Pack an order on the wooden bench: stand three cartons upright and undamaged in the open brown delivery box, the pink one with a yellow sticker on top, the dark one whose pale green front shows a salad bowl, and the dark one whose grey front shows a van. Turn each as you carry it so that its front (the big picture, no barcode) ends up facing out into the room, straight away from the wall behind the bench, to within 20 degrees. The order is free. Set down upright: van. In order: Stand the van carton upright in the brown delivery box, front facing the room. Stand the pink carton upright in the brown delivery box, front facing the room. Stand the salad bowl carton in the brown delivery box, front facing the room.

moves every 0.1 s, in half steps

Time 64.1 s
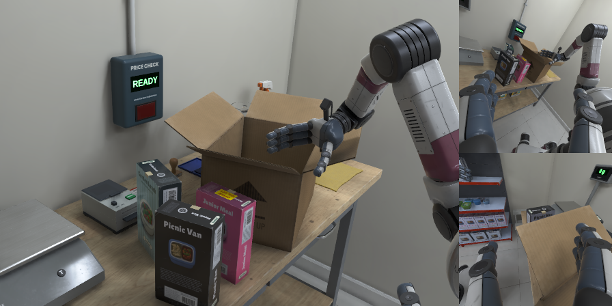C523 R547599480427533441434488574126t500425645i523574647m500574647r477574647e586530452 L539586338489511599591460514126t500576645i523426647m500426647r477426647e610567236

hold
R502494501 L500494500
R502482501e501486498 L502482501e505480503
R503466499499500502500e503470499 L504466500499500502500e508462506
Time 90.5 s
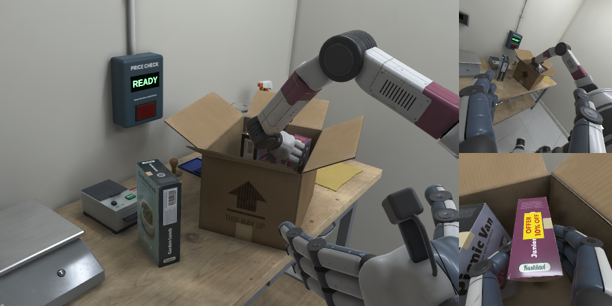C523 R558628554548553570582502443052t500464645i523534646m500534646r477534647e568538477 L539555338489511599591460514126t500576645i523426647m500426647r477426647e611534239

R500502500
hold
Rt500509499i500495500m500495500r500495500
Rt500500499i500499500m500499500r500499500
R500500500t500499500i500501500m500501500r500501500
Rt500498500i500503500m500503500r500503500
Rt500497500i500504500m500504500r500504500
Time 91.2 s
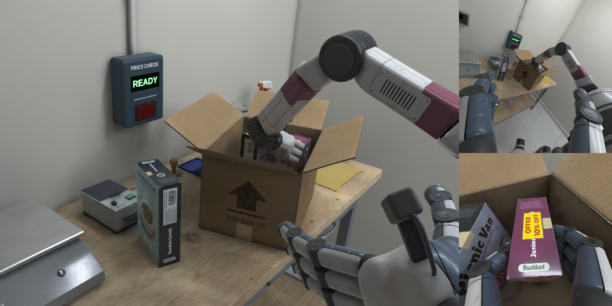C523 R558628554548553570582502443057t500461645i523535647m500535647r477535647e568538477 L539555338489511599591460514126t500576645i523426647m500426647r477426647e611534239

Rt500494500i500507500m500507500r500507500
Rt500494500
Rt500495500
hold
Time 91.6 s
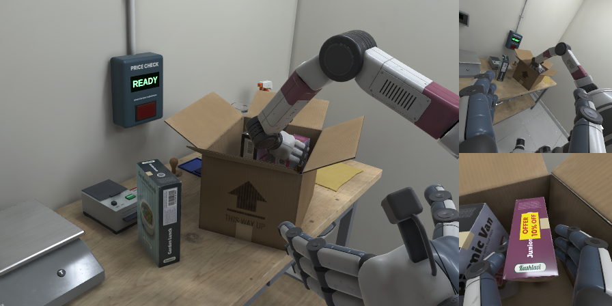C523 R558629554548553570582502443068t500455645i523541647m500542647r477542647e568538477 L539555338489511599591460514126t500576645i523426647m500426647r477426647e611534239

R500496500t500501500
R498478499t500501500
R497454496
R495430493501498498500t500501500
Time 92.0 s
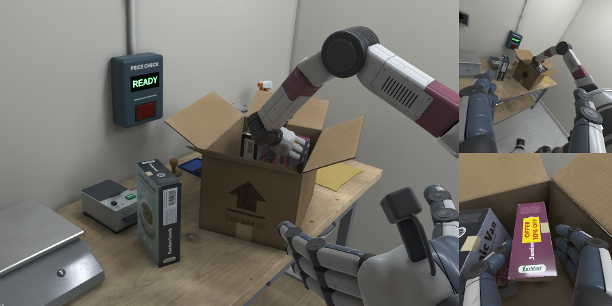C523 R557624554548553570582502443069t500455645i523542647m500542647r477542647e569535476 L539555338489511599591460514126t500576645i523426647m500426647r477426647e611534239

R491416486504496500500t500496500i500505500m500505500r500505500
R482410474511488508500t500491500i500510500m500510500r500509500
R472412463517480516500t500492500
R468420449522474519500m500505500r500505500
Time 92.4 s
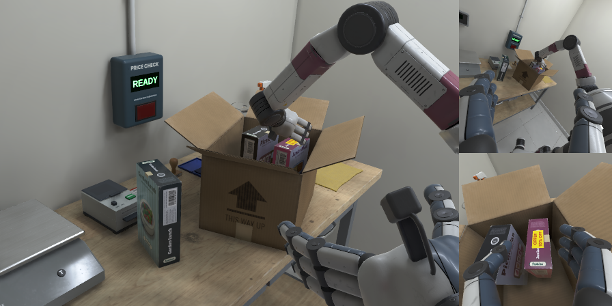C523 R554606550538550578586511451083t500449645i523550647m500550647r477549647e574520468 L539555338489511599591460514126t500576645i523426647m500426647r477426647e611534239

R468432442524474519500e505440405
R470448441523474521500
R474462443521474520500
R476474447519472519500
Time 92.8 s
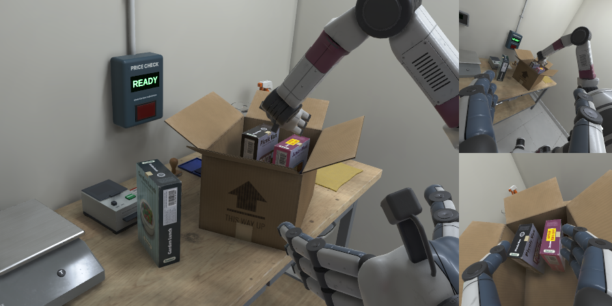C523 R547594538515540590591530471086t500447645i523551647m500551647r477551647e574510449 L539555338489511599591460514126t500576645i523426647m500426647r477426647e611534239

R482484449519470519500
R484492453517468518500
R487498457516468517500
R487502461515466515500
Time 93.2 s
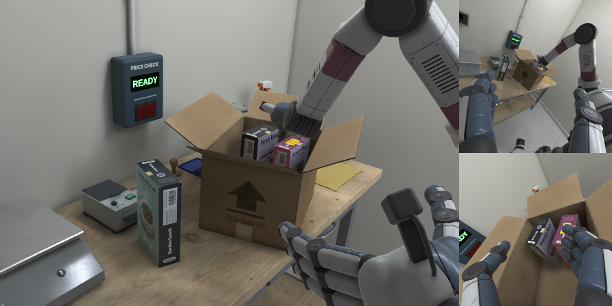C523 R543592528489528595590544497086t500447645i523552647m500551647r477551647e574507438 L539555338489511599591460514126t500576645i523426647m500426647r477426647e611534239

R488504464513464514500
R487504468511464513500
R487500470510462512500
R486498472507460508500
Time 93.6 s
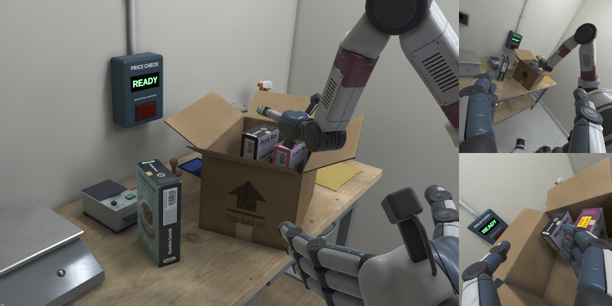C523 R540592521463518591583551523086t500447645i523552647m500551647r477551647e575507441 L539555338489511599591460514126t500576645i523426647m500426647r477426647e611534239

R484496475504460505500
R482492479501460503500
R479490480500460500500
R477488479497460496500
